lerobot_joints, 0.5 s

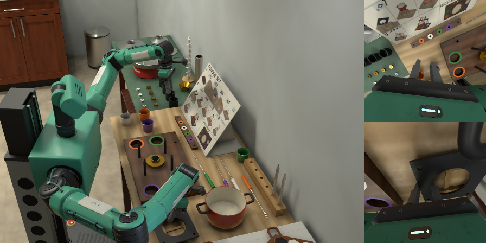R joints 110 39 -109 110 -63 94 -137, 473 -186 18, -32 -13 -94, 39 -92 0, 29. L joints 150 77 -116 112 112 -108 21, 435 442 217, 13 -4 -99, -26 -97 0, 26. Torso joints 389. Base. Camera 552 -1348 1309, -2 81 -58, 100 4 2
{"right_j1.pos": 110.4, "right_j2.pos": 39.0, "right_j3.pos": -108.6, "right_j4.pos": 109.6, "right_j5.pos": -62.9, "right_j6.pos": 94.4, "right_j7.pos": -136.6, "right_grip.pos": 26, "left_j1.pos": 150.3, "left_j2.pos": 77.0, "left_j3.pos": -116.2, "left_j4.pos": 111.8, "left_j5.pos": 111.9, "left_j6.pos": -108.1, "left_j7.pos": 21.2, "left_grip.pos": 24, "t1.pos": 389.5, "forward.pos": 0.0, "left.pos": 0.0, "turn_left.pos": 0.0}

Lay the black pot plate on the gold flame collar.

{"right_j1.pos": 113.8, "right_j2.pos": 38.8, "right_j3.pos": -105.9, "right_j4.pos": 108.4, "right_j5.pos": -58.8, "right_j6.pos": 98.6, "right_j7.pos": -136.3, "right_grip.pos": 0, "left_j1.pos": 150.3, "left_j2.pos": 77.1, "left_j3.pos": -116.2, "left_j4.pos": 111.9, "left_j5.pos": 111.8, "left_j6.pos": -108.1, "left_j7.pos": 21.2, "left_grip.pos": 24, "t1.pos": 390.2, "forward.pos": 0.1, "left.pos": 0.0, "turn_left.pos": 0.0}
